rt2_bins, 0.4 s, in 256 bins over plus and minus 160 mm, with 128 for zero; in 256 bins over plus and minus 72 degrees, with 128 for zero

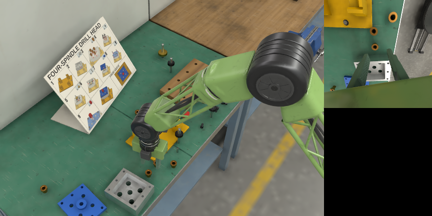R 818 105 86, -1 -1 -100, -99 -16 1, 46. Base. Camera 426 695 1202, 33 -57 -75, -86 -51 0

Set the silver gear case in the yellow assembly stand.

0 177 184 128 128 127 113 143 128 128 128
